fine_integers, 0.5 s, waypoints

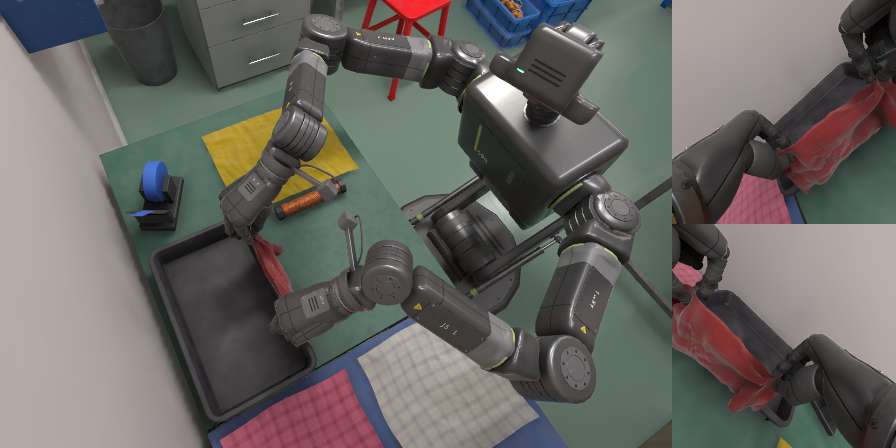R 693 -80 926, 19 4 -98, 96 20 19, 0, tips 17 35 124, 25 48 125, 6 47 125, -10 43 56, -22 42 51. L 693 104 926, 18 -4 -98, -96 20 -19, 0, tips 16 -39 123, 23 -51 126, 5 -50 123, -11 -43 56, -22 -42 51. Base. Camera 755 272 1644, -27 -37 -89, -87 49 7
69313,-8013,92640,19017,23342,2271,0,1685,3467,12402,2494,4794,12496,606,4705,12545,-985,4308,5620,-2167,4172,5123,69269,10354,92598,-19089,23353,-2193,0,1566,-3864,12343,2331,-5088,12575,511,-5035,12310,-1053,-4301,5582,-2203,-4163,5087,0,0,0

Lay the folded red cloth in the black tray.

78204,-7940,87206,18759,23043,2860,0,1748,5614,11600,2001,3772,12072,500,3680,11963,-1028,4285,5669,-2128,4176,5124,78106,10466,87191,-18814,23048,-2827,0,1741,-5779,11564,2001,-3801,12030,506,-4441,12006,-1073,-4318,5545,-2124,-4181,5145,-4,5,0
